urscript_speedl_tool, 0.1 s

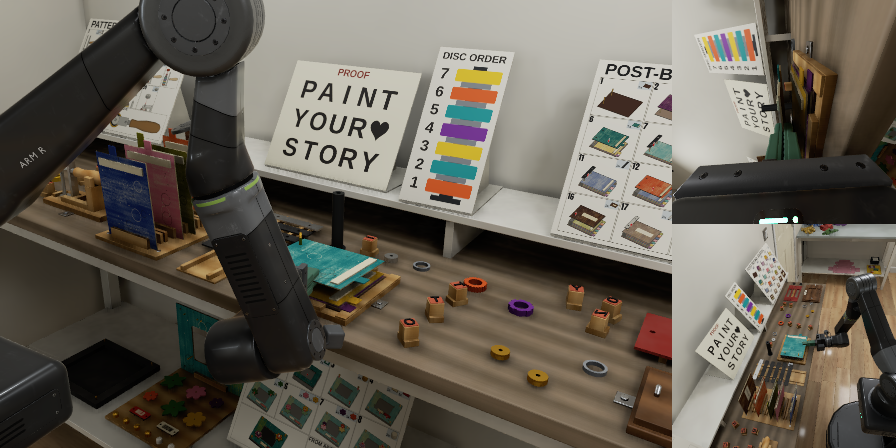R -29 417 828, 32 4 95, -1 100 -4, 1. Base. Camera 462, 1 37 93, 100 -2 0

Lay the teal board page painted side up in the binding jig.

speedl(in_tool([0.000, 0.025, 0.002, -0.10, -0.02, 0.03]), a=5)
rq_move(218)
set_base([0.000, 0.000, 0.00])
